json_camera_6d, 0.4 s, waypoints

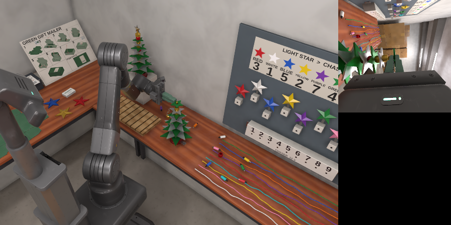R 21 -56 1332, 76 44 -48, -1 -73 -68, 4. Base. Camera 1112, 0 -73 -68
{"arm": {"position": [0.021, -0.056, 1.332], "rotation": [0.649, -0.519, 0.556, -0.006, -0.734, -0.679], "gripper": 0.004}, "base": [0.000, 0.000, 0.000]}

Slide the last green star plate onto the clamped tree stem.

{"arm": {"position": [0.020, -0.044, 1.344], "rotation": [0.652, -0.518, 0.554, -0.007, -0.735, -0.679], "gripper": 0.000}, "base": [0.000, 0.000, 0.000]}
